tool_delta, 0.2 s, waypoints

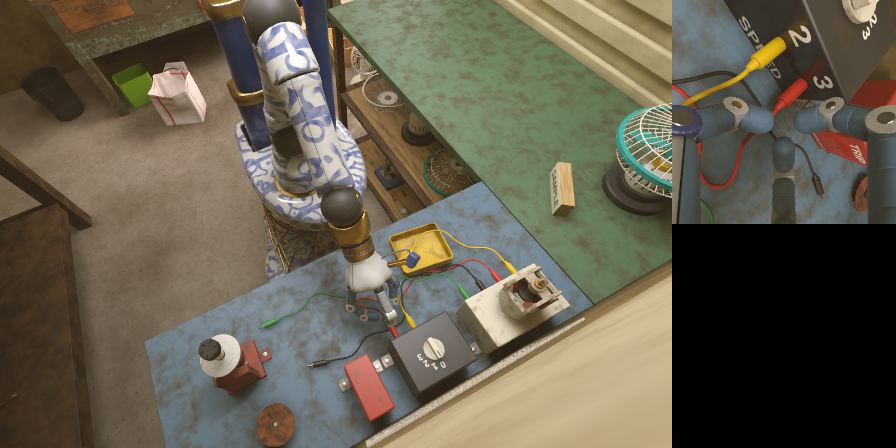R 51 714 194, 30 74 -60, -61 -33 -72, 18, tips 0 -17 133, 14 8 133, -15 8 133. Base. Camera 775, -6 86 50, 100 7 0

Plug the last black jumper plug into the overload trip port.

R497509488498492505499t500501500i500500500m500500500 B500500500
